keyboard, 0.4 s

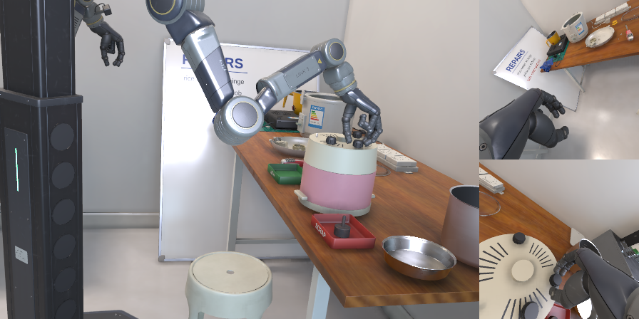R 330 246 1133, -1 100 -1, 100 1 4, 29, tips 15 26 124, 24 69 125, 6 70 126, -10 42 57, -22 41 52. L -430 146 1577, 0 100 0, -60 0 -80, 23, tips 15 -28 124, 24 -66 126, 7 -66 125, -10 -40 66, -22 -39 60. Base. Camera 460, 2 28 96, 100 -9 0

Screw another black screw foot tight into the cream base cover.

R> s1 q47 z3 thumb 0 -1 0 ring 0 -1 6 little 0 0 3
